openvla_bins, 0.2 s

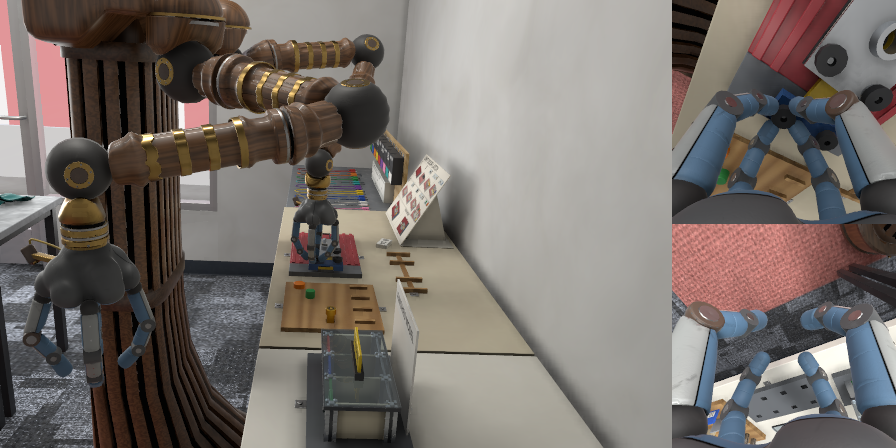R -349 198 821, -5 96 29, 93 -6 37, 60, tips 0 -40 179, 40 0 179, 0 40 179, -40 0 179. L -66 95 1707, -6 96 29, 14 -28 95, 24, tips 0 22 179, 22 0 178, 0 -22 179, -22 0 178. Base. Camera 644, 5 -96 -29

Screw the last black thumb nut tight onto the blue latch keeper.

128 128 128 128 128 128 78 128 128 128 128 128 128 128 128 128 128 128 128 128 127 128 128 123 127 32 128 135 131 138 126 132 127 118 133 118 129 132 128 128 128
